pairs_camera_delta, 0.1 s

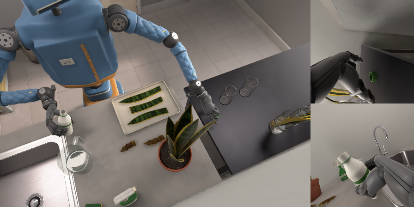R -418 107 926, 85 51 9, -30 64 -71, 37, tips 16 17 123, 26 69 125, 6 73 125, -15 76 121. L 366 61 1187, 75 39 54, -1 -81 59, 71, tips 17 13 122, 29 -105 124, 6 -44 75, -13 -40 67. Camera 1134, -1 -46 -89

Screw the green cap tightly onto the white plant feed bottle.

R: position x=+0 y=+0 z=+0 rotation rx=-0.1 ry=-0.1 rz=+0.0 grip=-15 thumb thumb_x=+3 thumb_y=+31 thumb_z=-8 index index_x=-1 index_y=-18 index_z=-5 middle middle_x=+0 middle_y=-11 middle_z=-3 ring ring_x=+0 ring_y=-3 ring_z=+0 | L: position x=+0 y=+0 z=+0 grip=+1 thumb thumb_x=+0 thumb_y=+1 thumb_z=+0 index index_x=+0 index_y=+0 index_z=+0 middle middle_x=+0 middle_y=+0 middle_z=+0 ring ring_x=+0 ring_y=+0 ring_z=+0
